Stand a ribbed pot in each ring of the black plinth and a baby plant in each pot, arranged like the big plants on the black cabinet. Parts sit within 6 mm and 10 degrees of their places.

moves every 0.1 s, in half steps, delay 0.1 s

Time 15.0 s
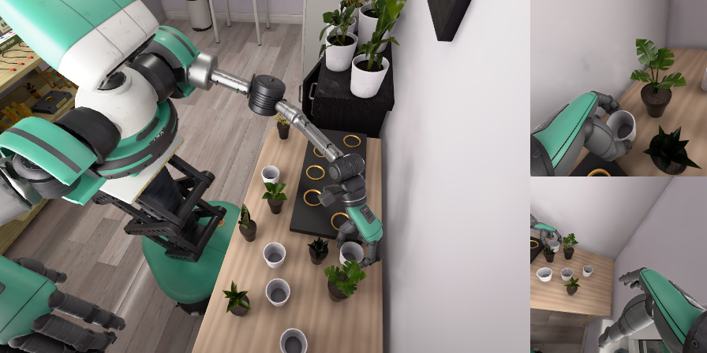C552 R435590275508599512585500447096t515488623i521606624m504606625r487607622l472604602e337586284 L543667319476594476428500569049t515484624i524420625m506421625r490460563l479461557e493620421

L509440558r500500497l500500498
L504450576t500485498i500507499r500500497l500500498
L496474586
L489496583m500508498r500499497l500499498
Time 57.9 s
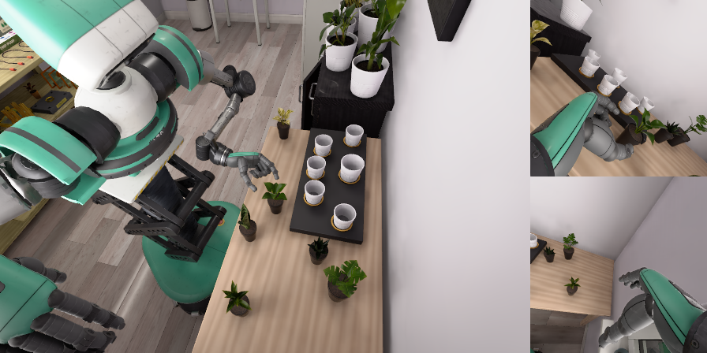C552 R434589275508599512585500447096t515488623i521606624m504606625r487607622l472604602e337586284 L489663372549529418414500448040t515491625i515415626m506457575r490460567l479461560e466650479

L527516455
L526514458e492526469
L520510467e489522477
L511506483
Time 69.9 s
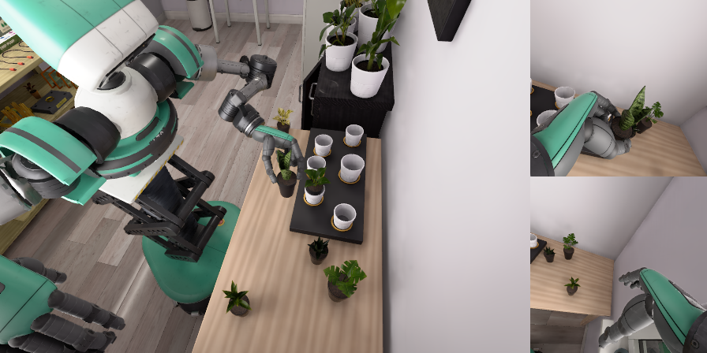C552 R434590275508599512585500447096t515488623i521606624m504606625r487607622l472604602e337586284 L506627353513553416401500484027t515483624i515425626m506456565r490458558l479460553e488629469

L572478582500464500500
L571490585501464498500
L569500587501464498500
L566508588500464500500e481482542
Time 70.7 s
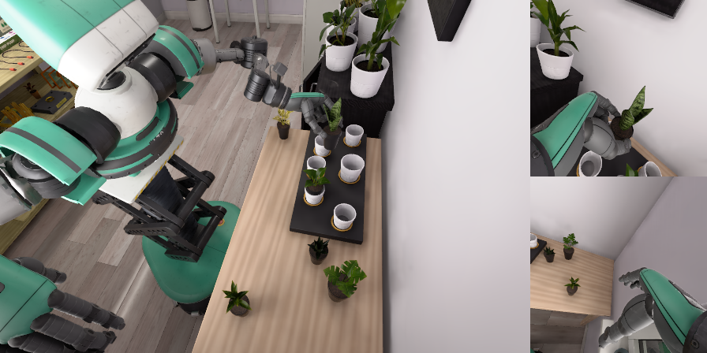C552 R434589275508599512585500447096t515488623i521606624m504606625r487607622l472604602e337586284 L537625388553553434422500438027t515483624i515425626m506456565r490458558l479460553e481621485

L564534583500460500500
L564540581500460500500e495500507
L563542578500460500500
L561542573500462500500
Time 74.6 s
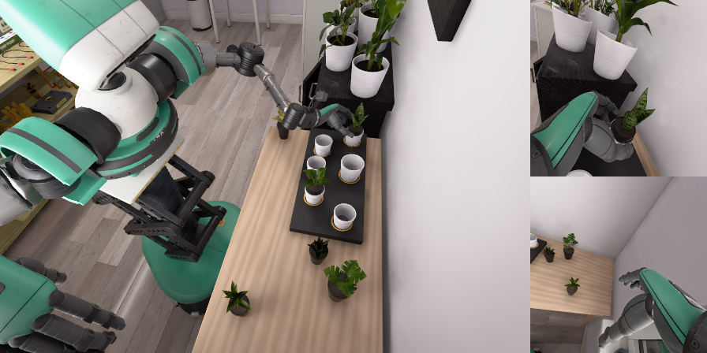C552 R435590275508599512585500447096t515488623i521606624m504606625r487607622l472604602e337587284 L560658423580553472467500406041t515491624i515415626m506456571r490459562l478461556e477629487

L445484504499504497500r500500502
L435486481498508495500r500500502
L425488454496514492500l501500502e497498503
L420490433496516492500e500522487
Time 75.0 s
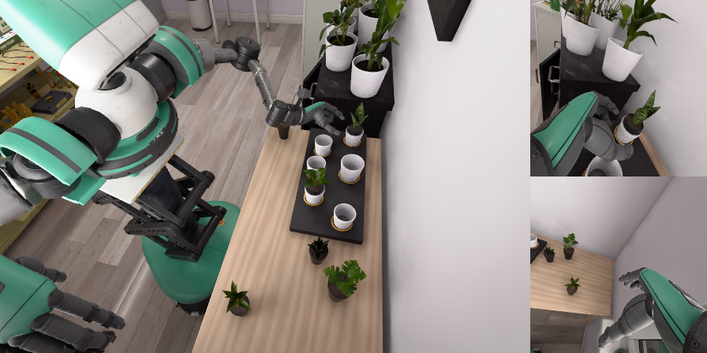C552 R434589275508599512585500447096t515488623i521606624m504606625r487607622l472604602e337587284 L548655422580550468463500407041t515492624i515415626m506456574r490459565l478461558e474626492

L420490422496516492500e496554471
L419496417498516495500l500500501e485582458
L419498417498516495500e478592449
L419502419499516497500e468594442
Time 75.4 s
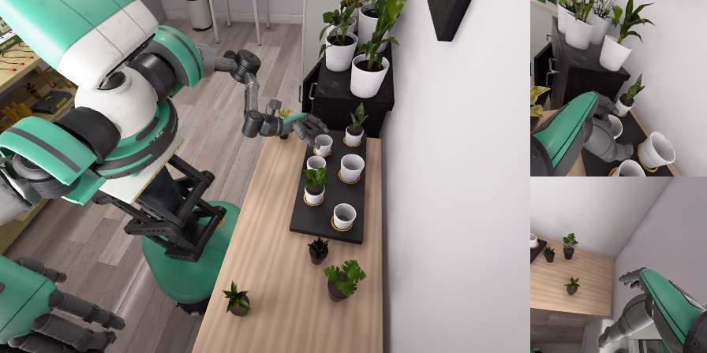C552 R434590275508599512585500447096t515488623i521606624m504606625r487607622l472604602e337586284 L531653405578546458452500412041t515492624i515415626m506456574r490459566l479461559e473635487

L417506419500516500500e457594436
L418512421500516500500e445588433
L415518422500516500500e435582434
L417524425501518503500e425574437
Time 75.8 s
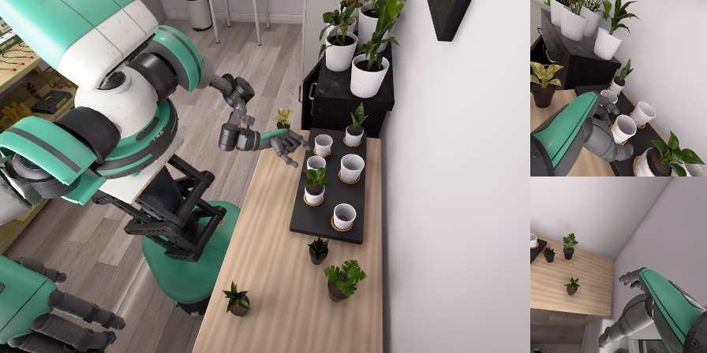C552 R434590275508599512585500447096t515488623i521606624m504606625r487607622l472604602e337586284 L514655388573546449443500418041t515492624i515415626m506456574r490459566l479461560e464654474

L422528423503518503500e418564438
L432532418505518504500e429550438
L445530412505520504500e461530439
L475524406504522506500e495516438
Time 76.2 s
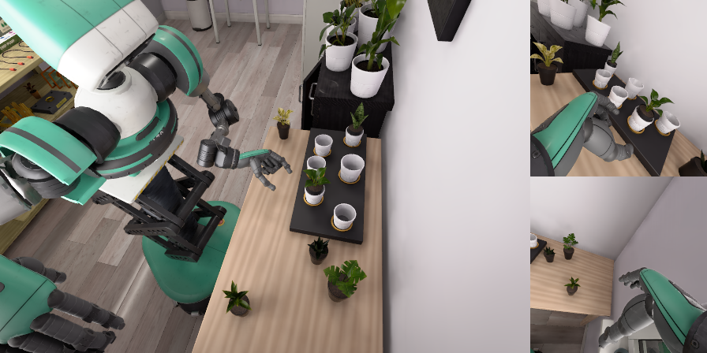C552 R434589275508599512585500447096t515488623i521606624m504606625r487607622l472604602e337586284 L498661371565550442433500426041t515492624i515415626m506456574r490459566l479461560e449668460

L510514403506522506500e519504437
L541504404508526507500e535494438
L561494407508528507500e546486442
L574488414508530507500e553478449
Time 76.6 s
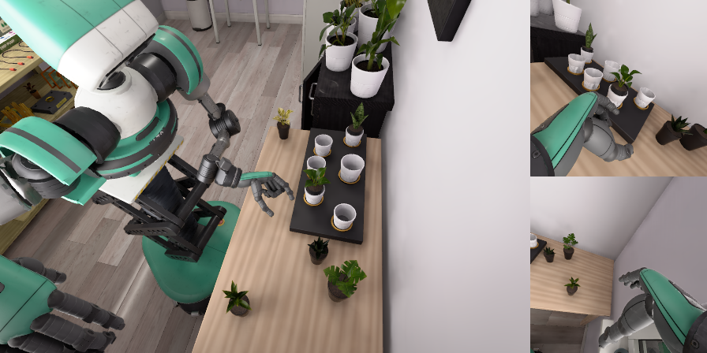C552 R434590275508599512585500447096t515488623i521606624m504606625r487607622l472604602e337586284 L500664351552555435422501438041t515492624i515415626m506456574r490459566l479461560e451669447

L574486425508530507500e556472458
L562488442507526505500e556470474
L544492461505518504500e544474484
L526496482503510503500
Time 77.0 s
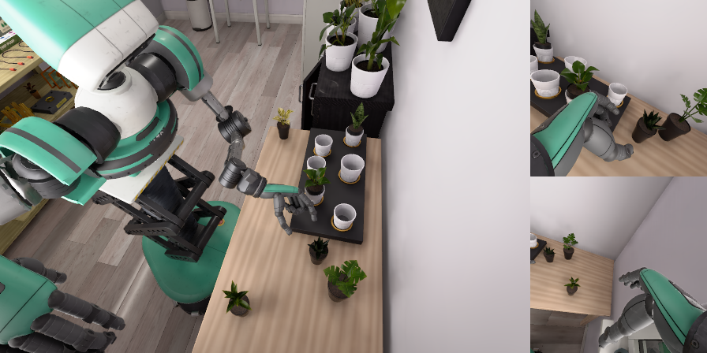C552 R434590275508599512585500447096t515488623i521606624m504606625r487607622l472604602e337586284 L513662336537561430411500454041t515492624i515415626m506456574r490459566l479461560e461665438

hold
L502498501
hold
hold
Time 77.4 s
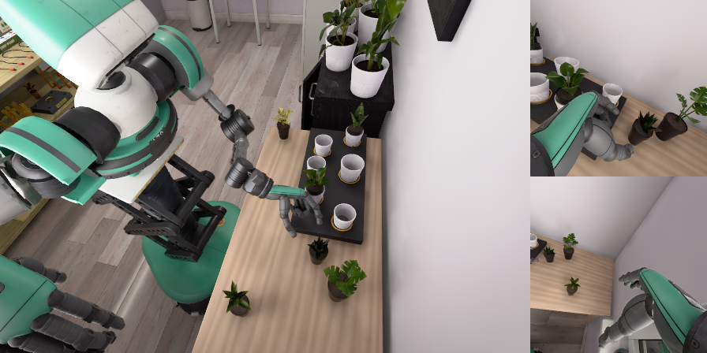C552 R434590275508599512585500447096t515488623i521606624m504606625r487607622l472604602e337586284 L515662335534562429410500456041t515492624i515415626m506456574r490459566l479461560e464663437

hold
L508506484
L517512466
L521516454
L523514453
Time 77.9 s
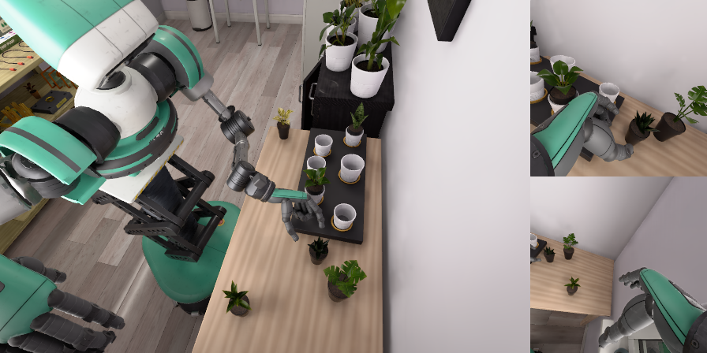C552 R434589275508599512585500447096t515488623i521606624m504606625r487607622l472604602e337586284 L517663332534562429410500456041t515492624i515415626m506456574r490459566l479461560e465662434

L521512459
L517510466
L509506480
hold
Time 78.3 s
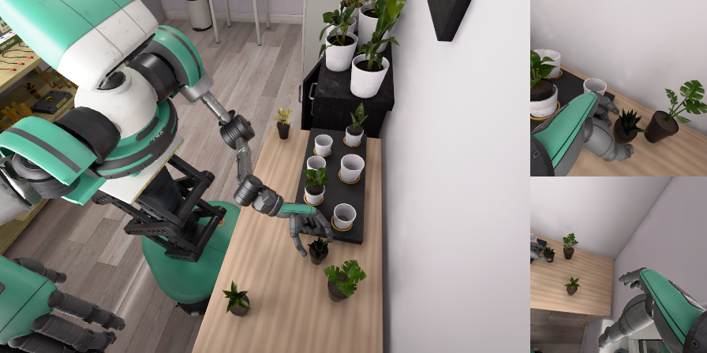C552 R434590275508599512585500447096t515488623i521606624m504606625r487607622l472604602e337586284 L521666323534562429410500456041t515492624i515415626m506456574r490459566l479461560e465660426

hold
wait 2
L500500500t500498500i500501500
L501502498t500492500i500507500
Lt500489500i500510500
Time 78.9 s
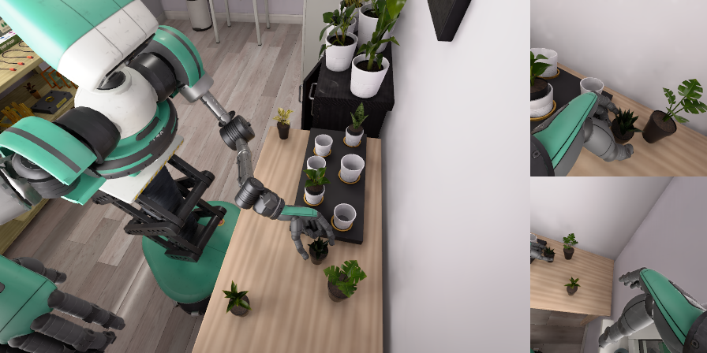C552 R434590275508599512585500447096t515488623i521606624m504606625r487607622l472604602e337586284 L521666322534562429410500456041t515491624i515415626m506456574r490459566l479461560e465660425

Lt500489500i500511500
L500498500t500491500i500506500
L500496500t500501500
L497482501501502498500t501498499i501508499m500500499r500500499l500500499
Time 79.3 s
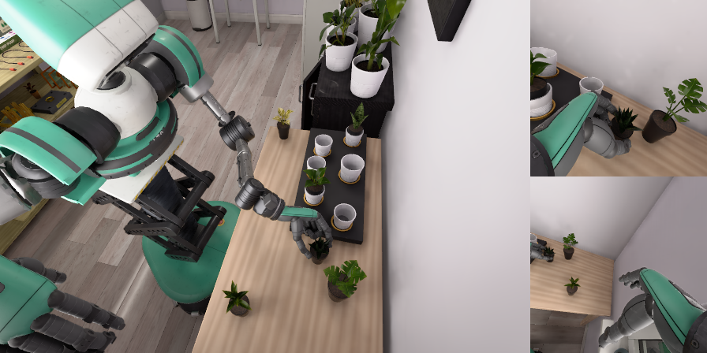C552 R434590275508599512585500447096t515488623i521606624m504606625r487607622l472604602e337586284 L521666322534562429410500456027t515482625i514423626m506456574r490459566l479461560e465660425

L495464502501506498500t501496499i501509498m500500497r500500497l501500497e515494505
L481444512500516500500t501491499i501510499e520494522
L467432522500526500500t501490499i501508499m500500497r500500497e521496537
L453420536500532500500i501507499m500500497r500500497l500500498e518496551
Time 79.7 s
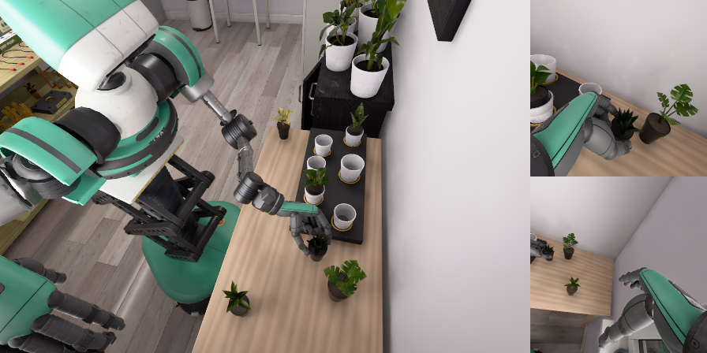C552 R434590275508599512585500447096t515488623i521606624m504606625r487607622l472604602e337587284 L520660322531562428408500461028t515484624i515426625m506456572r490459564l479461557e467659426

L446416549500534500500t501492499m500500497l500500498e519494560
L447416564500536500500i501508499m500500497r500500497l500500498e520492569
L453422577500534500500m500500497r500500497l500499498e521490578
L468430588500532500500e519486588
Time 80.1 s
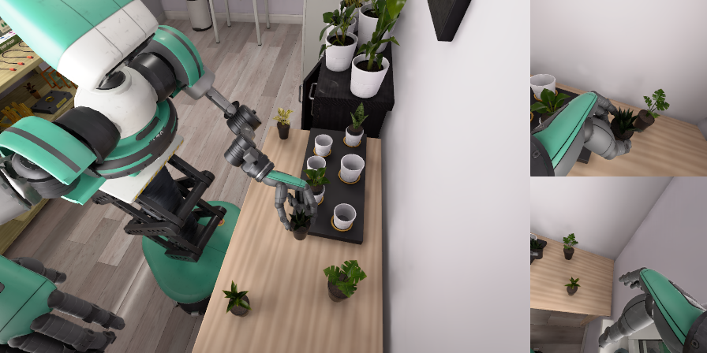C552 R434589275508599512585500447096t515488623i521606624m504606625r487607622l472604602e337586284 L509643332513562422401500483027t515483624i515426626m506456568r490460561l479461555e471658438

L482436596500532500500m500499497r500499498l500499498e514478597
L498446604500530500500e506472606
L514452607500528500500
L533462608500528500500r499499499l500499499
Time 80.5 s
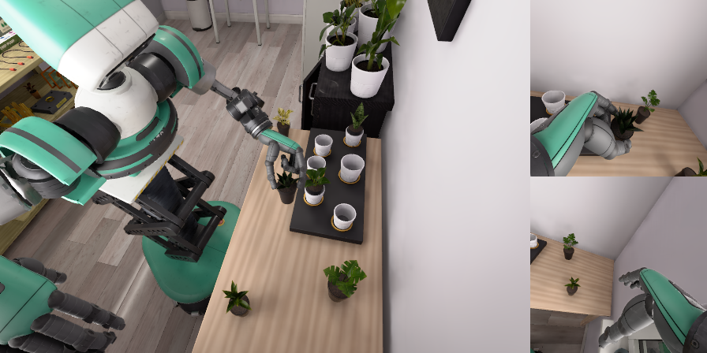C552 R434590275508599512585500447096t515488623i521606624m504606625r487607622l472604602e337586284 L504630350496562421400500505028t515483624i515426626m506455565r491459558l479460553e474654457

L550468603500526500500
L564480598500526500500
L575494593500524500500
L577516586500524500500
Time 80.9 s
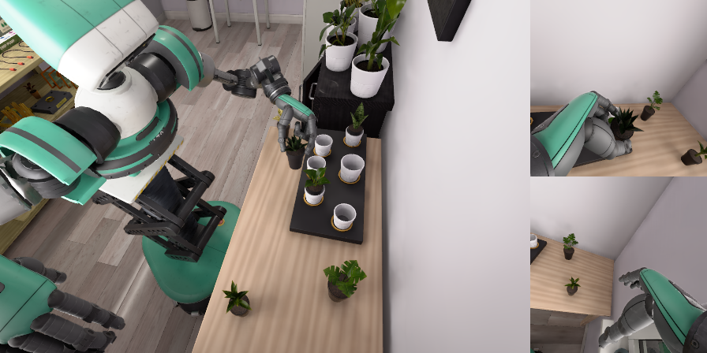C552 R434589275508599512585500447096t515488623i521606624m504606625r487607622l472604602e337586284 L512624372482562424403500524028t515483624i515426626m506455564r490458557l478459552e471646478

L573540573500524500500
L557566555500524500500
L540582536500520500500
L522576516500516500500
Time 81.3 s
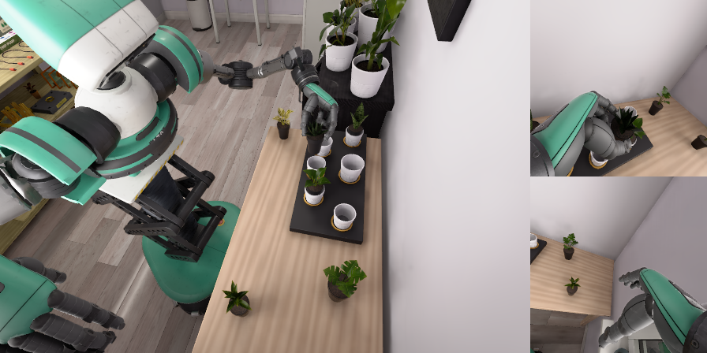C552 R434589275508599512585500447096t515488623i521606624m504606625r487607622l472604602e337586284 L526631387469561428408500540028t515483624i515426626m506455564r490458557l478459552e467644485

L511556506500512500500
L502530501
L500510500503502499500
L498500499
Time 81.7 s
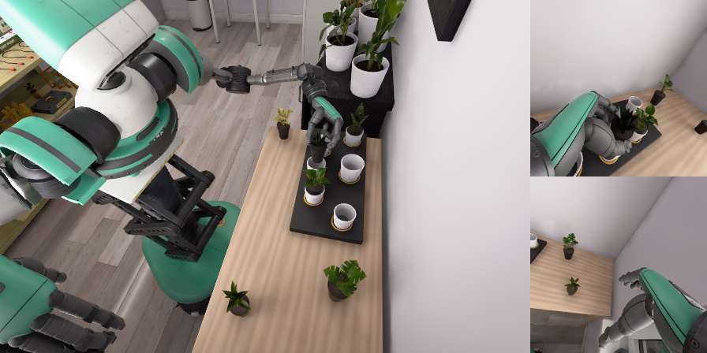C552 R434590275508599512585500447096t515488623i521606624m504606625r487607622l472604602e337586284 L529643390462561430412500548028t515483624i515426626m506455564r490458557l478459552e465647484

hold
hold
hold
L501512498
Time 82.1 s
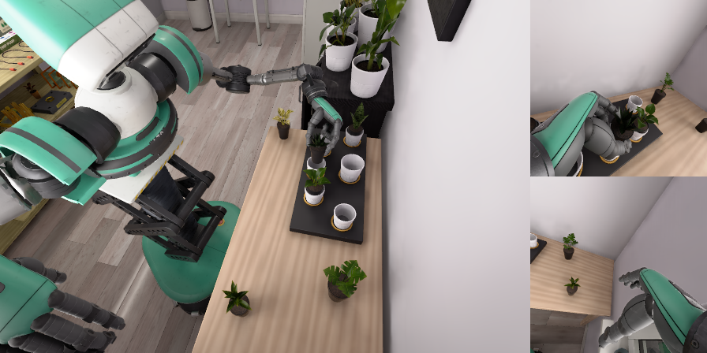C552 R434590275508599512585500447096t515488623i521606624m504606625r487607622l472604602e337586284 L529644390462562431412500548028t515483624i515426626m506455564r490458557l478459552e465647484

L503528499
L503540499
L500540500
L498542499
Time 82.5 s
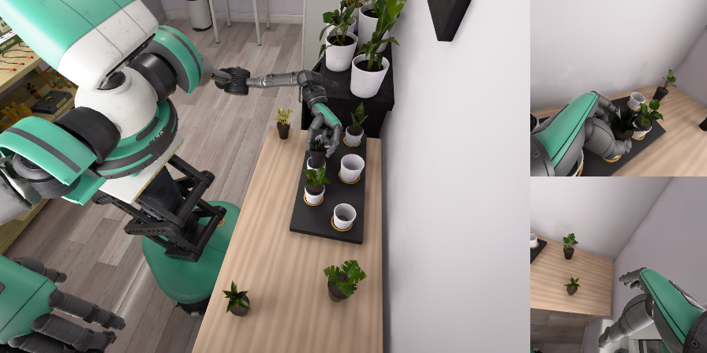C552 R434590275508599512585500447096t515488623i521606624m504606625r487607622l472604602e337586284 L529650389462562431412500548028t515483624i515426626m506455564r490458557l478459552e463648484

L500540500
L500536500
L500528500
L500514500
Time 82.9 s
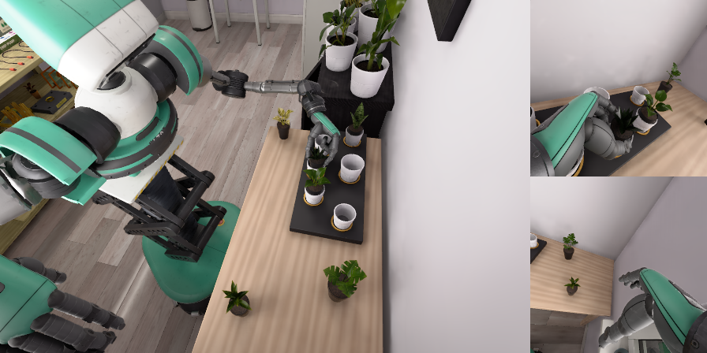C552 R434590275508599512585500447096t515488623i521606624m504606625r487607622l472604602e337586284 L529658389462562431412500548028t515483624i515426626m506455564r490458557l478459552e461651483

hold
L500500500
hold
Lt501494499i501506499
L500498500t500498500i500502500
L500496500t500501500i500499500
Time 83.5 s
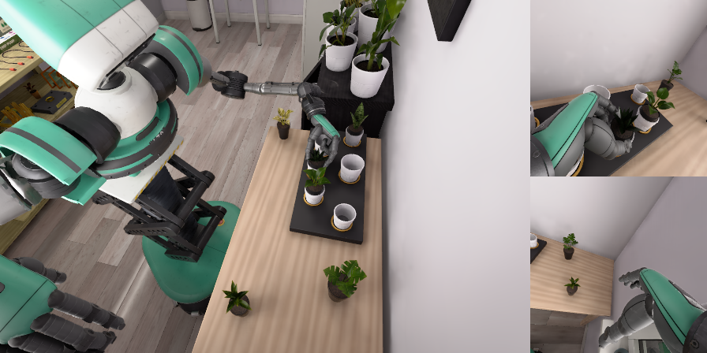C552 R434590275508599512585500447096t515488623i521606624m504606625r487607622l472604602e337586284 L529659389462562431412500548028t515483624i515425626m506455564r490458557l478459552e460651483

Lt500501500i500499500
Lt500502500i500498500
L499498502t500503500i500498500
Lt500505500i500493500m500500502r500500501l500501501
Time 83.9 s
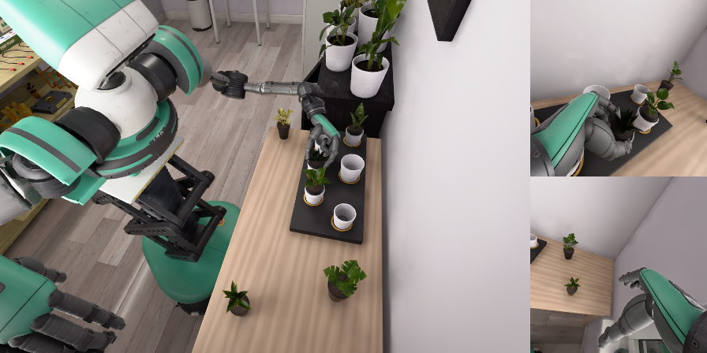C552 R434590275508599512585500447096t515488623i521606624m504606625r487607622l472604602e337586284 L529659389462562431412500548031t515485624i515424626m506455564r490458557l478459552e460651483

L501498503t500507500i500492500m500501505r500500502l501502503
L504498506t500504500m500500506r500501506
L510494519m500500506l501501506
L516488531m500501505r500500504
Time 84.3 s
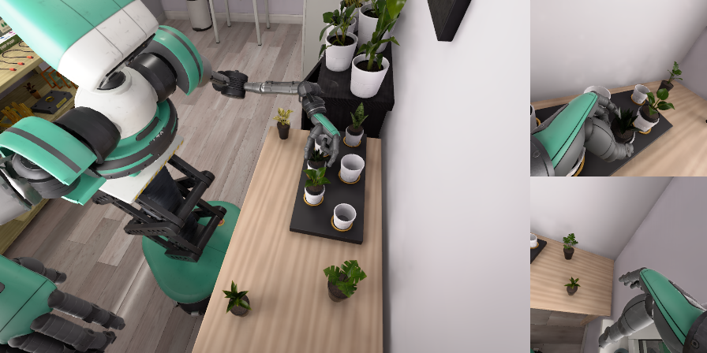C552 R434590275508599512585500447096t515488623i521606624m504606625r487607622l472604602e337586284 L530658390462562431412500548040t515491624i515416626m506456569r490459560l479460554e460651483

L522478546m500501504r500500502
L520468550r500500502l500500502
L507446539500498500500
L489424517499496502500
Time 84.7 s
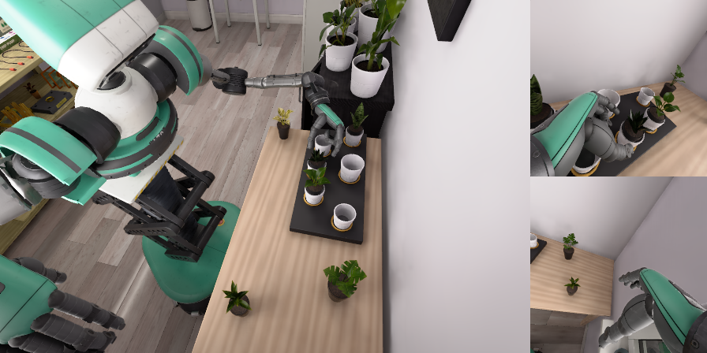C552 R434590275508599512585500447096t515488623i521606624m504606625r487607622l472604602e337586284 L534654398462562431412500548040t515491624i515415626m506457574r490459564l479461559e461649485

L467410490497496501500r500501501
L452410468497496501500
L441422445497496501500
L437440426
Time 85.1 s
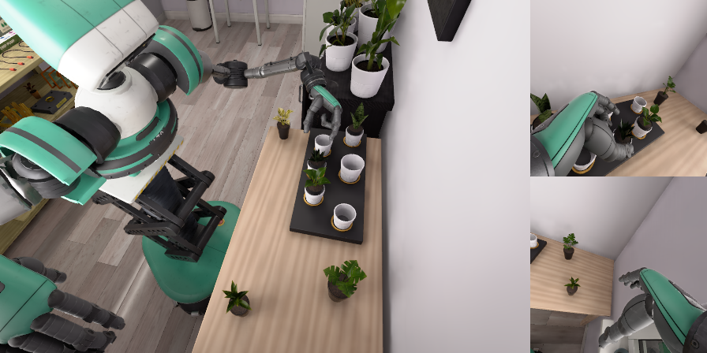C552 R434590275508599512585500447096t515488623i521606624m504606625r487607622l472604602e337586284 L528637397464561429411500545041t515491624i515415626m506457574r490460566l479461560e462644489

L434460412497498501500
L435478404496500501500e526514465
L438494401495500502500
L441504400495500502500
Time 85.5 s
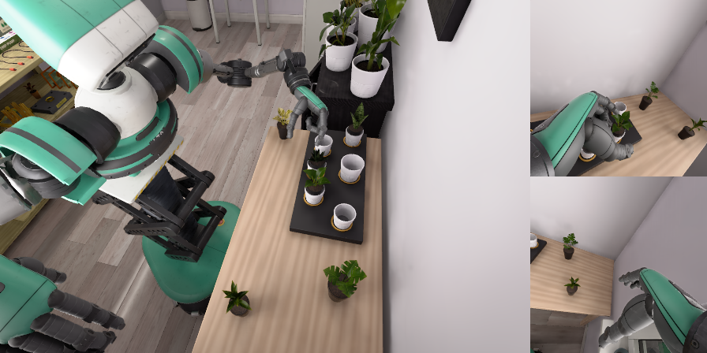C552 R434590275508599512585500447096t515488623i521606624m504606625r487607622l472604602e337586284 L515628380465560428410500544040t515491624i515415626m506457574r490460566l479461560e467643486

L443514399495500502500
L445522399495500502500
L450530399495502502500
L453536400
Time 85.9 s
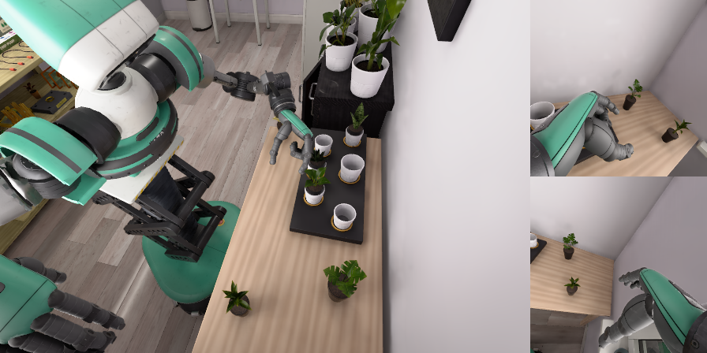C552 R434590275508599512585500447096t515488623i521606624m504606625r487607622l472604602e337587284 L504631359464557426410500544040t515491624i515415626m506457574r490460566l479461560e471649473

L457544401497502501500
L459550402496502501500
L463556403
L464560406497502501500
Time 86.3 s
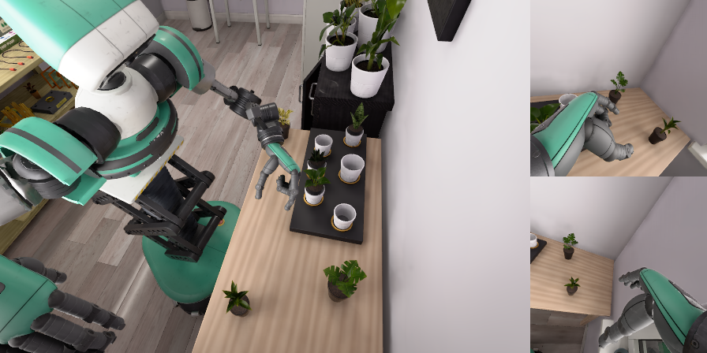C552 R434590275508599512585500447096t515488623i521606624m504606625r487607622l472604602e337587284 L494639338462555426411500546040t515491624i515415626m506457574r490460566l479461560e471657457

L466562407
L468566407497502501500
L468564412
L472560420499500502500e493500449
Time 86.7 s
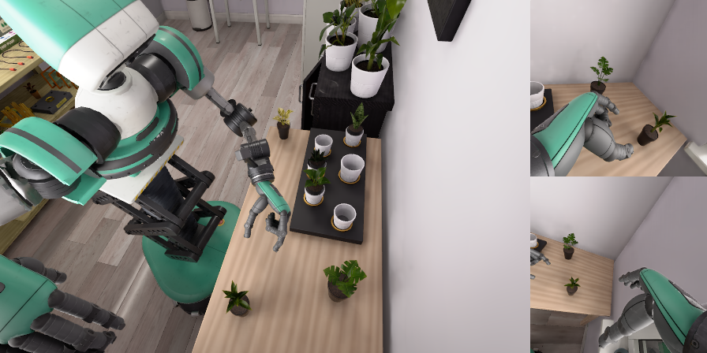C552 R434590275508599512585500447096t515488623i521606624m504606625r487607622l472604602e337587284 L486652319460553426412501548040t515491624i515415626m506457574r490460566l479461560e466662442

L476546436e504492461
L484530456500500500500e500494470
L491518478e494502481
Le496502492
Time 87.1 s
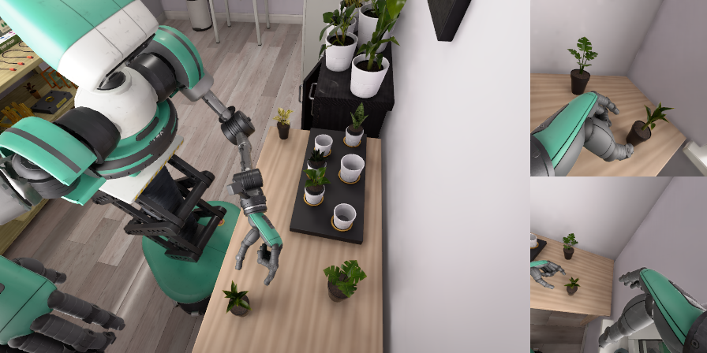C552 R434590275508599512585500447096t515488623i521606624m504606625r487607622l472604602e337586284 L481661305459553426413500548040t515491624i515415626m506457574r490460566l479461560e465662433

L502502501
hold
L501500498
L493506485
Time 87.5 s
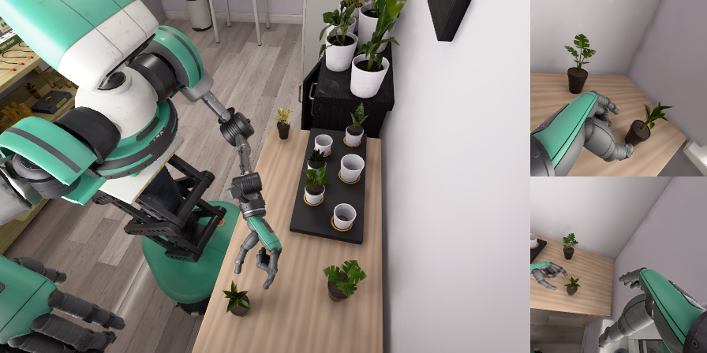C552 R434590275508599512585500447096t515488623i521606624m504606625r487607622l472604602e337586284 L481662304459553426412500548040t515491624i515415626m506457574r490460566l479461560e464662432

L484510469
L475514457
L474516454
L477514458
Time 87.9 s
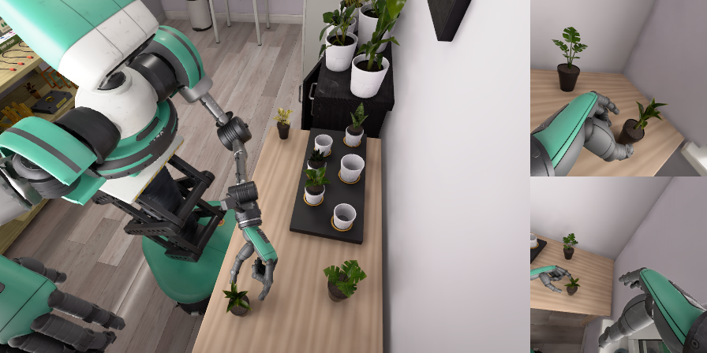C552 R434590275508599512585500447096t515488623i521606624m504606625r487607622l472604602e337586284 L477664297459553426413500549040t515491624i515415626m506457574r490460566l479461560e462663427

L483512466
L490506481
hold
hold
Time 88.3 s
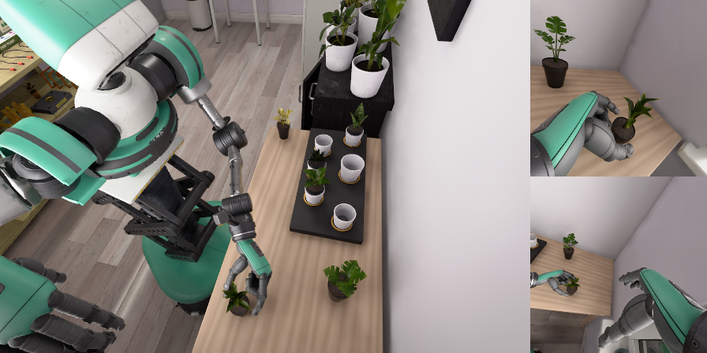C552 R434590275508599512585500447096t515488623i521606624m504606625r487607622l472604602e337586284 L474666291459553426413500548040t515491624i515415626m506457574r490460566l479461560e459662421

hold
L498500499t500495500i500503500
L497500497t500489500i500509500
L497500497t500489500i500509500
Lt500490500i500510500
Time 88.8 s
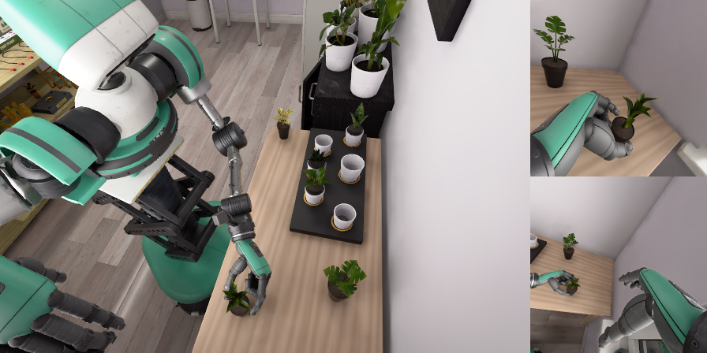C552 R434590275508599512585500447096t515488623i521606624m504606625r487607622l472604602e337586284 L474666291459553426412500548031t515485625i515420626m506457574r490460566l479461560e459663421

Lt500501500i500503500
L500498500t500499500i501506499m500500499l500500499
L500482500t500495499i501509498m500500497r500500497l501500497
L499462502502496501500i501508499
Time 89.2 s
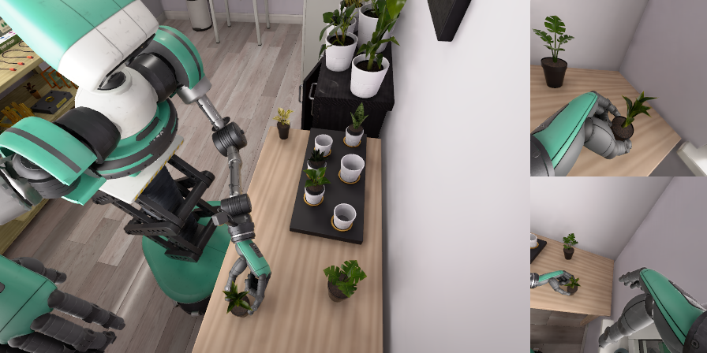C552 R434590275508599512585500447096t515488623i521606624m504606625r487607622l472604602e337586284 L474666291459553426412500548028t515484625i515425626m506457574r490460566l478461559e458663421

L496432505500488500500t501490499i501508499m500500497r500500497e510488489
L493410508500482500500m500500497r500500497l501500498e522482487
L490394516500480500500m500500497l500500498e535472485
L487390523500480500500t501493499m500500497r500500497l500500498e544466484
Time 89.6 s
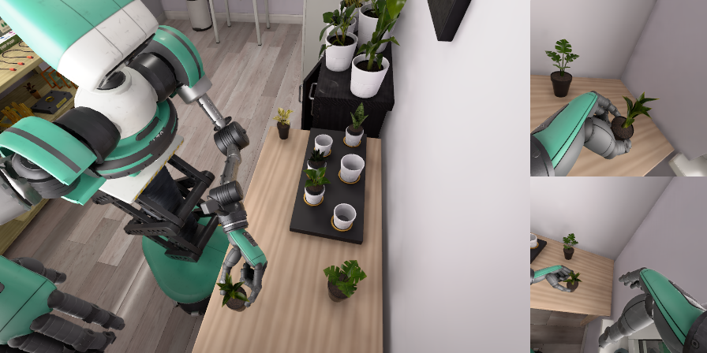C552 R434590275508599512585500447096t515488623i521606624m504606625r487607622l472604602e337586284 L473652292466553422408500540027t515483625i515425626m506456570r490460562l479461556e461660419

L486388533500482500500i500508499m500500497r500499497l500500498e545462487
L482392543500486500500e533468484
L483396551500490500500t501492499m500499497l500499498e536464490
L483400560500494500500e557446502
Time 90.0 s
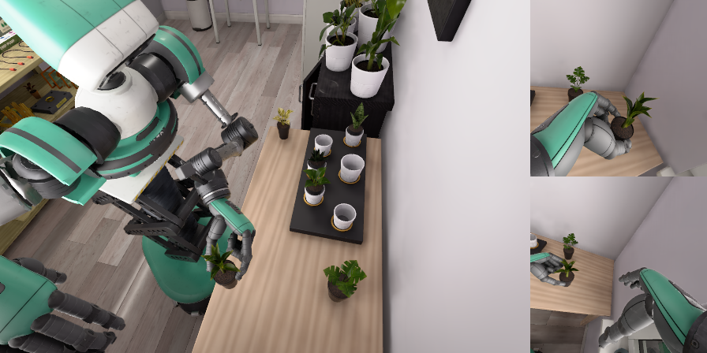C552 R434590275508599512585500447096t515488623i521606624m504606625r487607622l472604602e337586284 L470629299476553419404500529028t515483625i515425626m507456566r490459559l479461554e469654415

L488404568r500499499e579426518
L492408574e583414530
L508414577e577412545
L522420580e558432551
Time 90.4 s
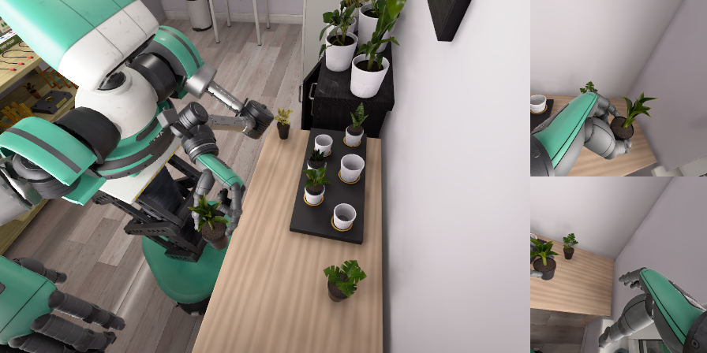C552 R434590275508599512585500447096t515488623i521606624m504606625r487607622l472604602e337586284 L469610313478553418403500526028t515483625i514425626m507455564r490459558l478460553e482641418

L544428578502506501500e538458554
L564438570502508501500e524478558
L585450559500508500500e517488564
L599464551501508498500
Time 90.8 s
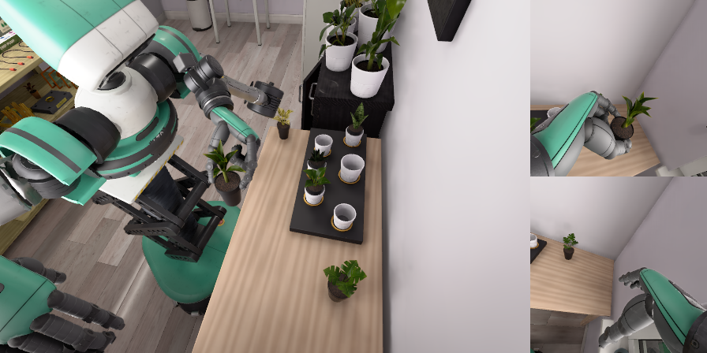C552 R434589275508599512585500447096t515488623i521606624m504606625r487607622l472604602e337586284 L479596328475553419404500529028t515483625i514425626m507455564r490459558l478460553e491631429

L608480543501510498500
L610492536500510500500
L612504530500510500500
L614514526500510500500
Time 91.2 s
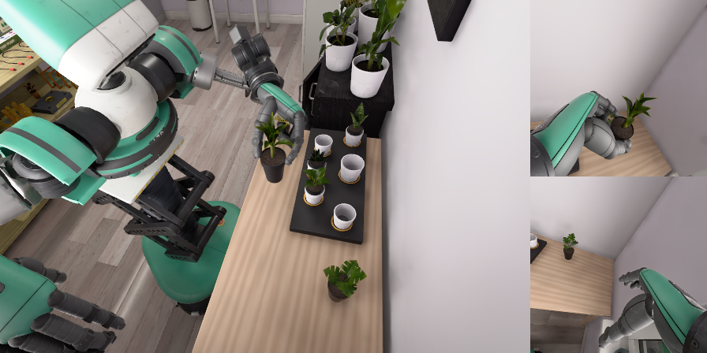C552 R434590275508599512585500447096t515488623i521606624m504606625r487607622l472604602e337586284 L500592336470553421407500536028t515483625i514425626m507455564r490459558l478460553e493630441

L611528523500510500500
L608540520500510500500
L600554517498508499500
L590570516498508499500
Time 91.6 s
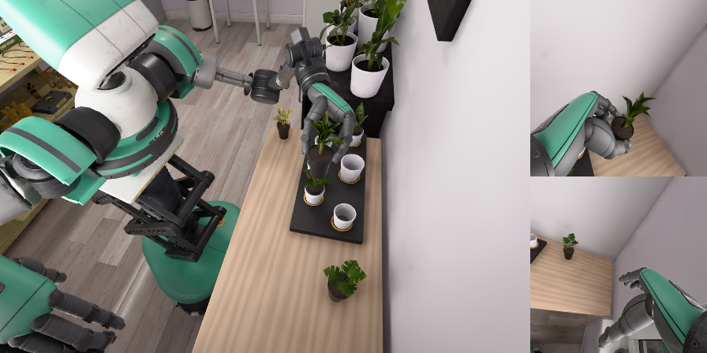C552 R434590275508599512585500447096t515488623i521606624m504606625r487607622l472604602e337586284 L523599341463553424410500543028t515483625i514425626m507455564r490459558l478460553e492631446

L576584513500508500500
L562594510501506498500
L549602505501504498500
L535608504
